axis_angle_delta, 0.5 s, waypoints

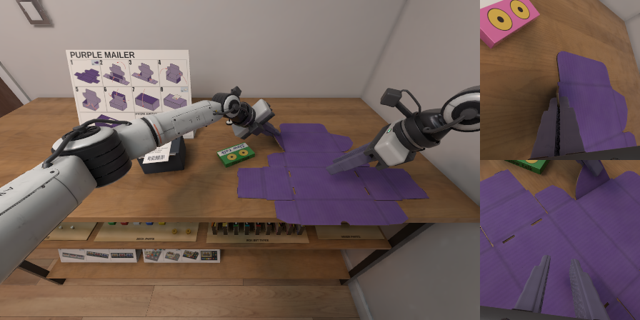R 535 -215 65, 33 41 -85, 78 -63 0, 30. L 724 -63 31, 49 -60 -64, 7 -70 71, 2. Base. Head 6 43. Camera 152 8 419, 73 7 -68, 10 -99 0

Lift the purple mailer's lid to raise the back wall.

right position: -0.5 -1.3 0.0; rotation: -0.23 -0.09 -0.97 1.3
left position: 0.0 -1.8 0.0; rotation: 0.28 0.14 -0.95 1.4; gripper: 0.0
base: -0.1 0.0 0.3
